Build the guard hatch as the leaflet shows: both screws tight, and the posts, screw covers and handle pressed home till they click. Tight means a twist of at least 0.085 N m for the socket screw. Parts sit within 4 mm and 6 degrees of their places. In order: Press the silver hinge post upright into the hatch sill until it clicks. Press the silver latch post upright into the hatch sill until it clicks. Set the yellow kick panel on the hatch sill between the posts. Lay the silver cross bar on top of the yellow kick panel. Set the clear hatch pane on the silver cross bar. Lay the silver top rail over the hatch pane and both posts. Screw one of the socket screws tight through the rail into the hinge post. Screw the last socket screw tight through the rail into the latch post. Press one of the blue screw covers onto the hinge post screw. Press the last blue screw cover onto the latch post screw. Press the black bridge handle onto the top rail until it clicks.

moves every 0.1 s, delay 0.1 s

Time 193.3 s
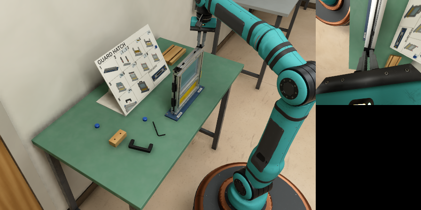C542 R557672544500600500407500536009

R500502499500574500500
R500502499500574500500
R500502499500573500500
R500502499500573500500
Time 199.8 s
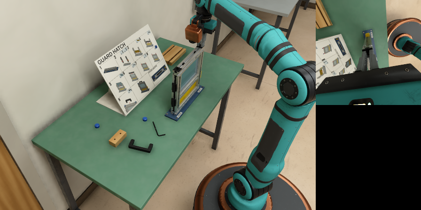C542 R557672544500600500572500430008

R500501499500574500500
R500501499500574500500
R500501499501574500500
R500501499501574500500
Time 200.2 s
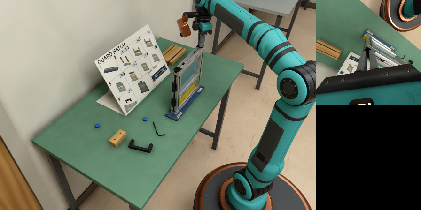C542 R557672544500600499502499400008

R500501499501573500500
R500501499500573500500
R500501499500574500500
R500501499500574500500
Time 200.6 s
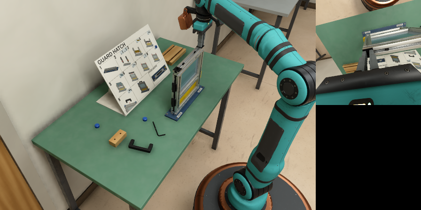C542 R557672544500600499431500427008

R500501499501574500500
R500501499501574500500
R500501499501574500500
R500500498500575500500
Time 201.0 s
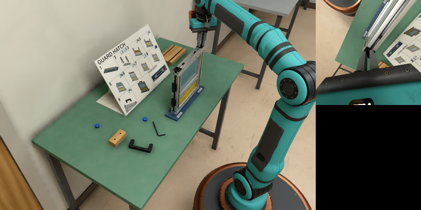C542 R557672544500600500400500497009

R500500498500574500500
R500500499500574500500
R500500499500574500500
R500500499500575500500
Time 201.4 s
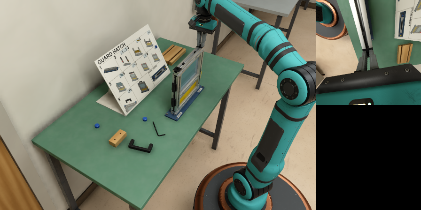C542 R557673544500600500426500568009

R500500499500575500500
R500500499500575500500
R500500499500574500500
R501500499500574500500
